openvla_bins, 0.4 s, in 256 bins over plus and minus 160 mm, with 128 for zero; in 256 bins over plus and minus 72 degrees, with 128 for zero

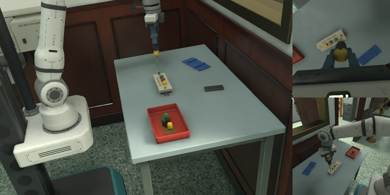R 43 -258 1298, 13 85 51, 26 -53 81, 31. Base. Camera 1414, -12 -85 -51

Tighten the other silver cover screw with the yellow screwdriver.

126 128 127 134 167 152 50 128 128 128
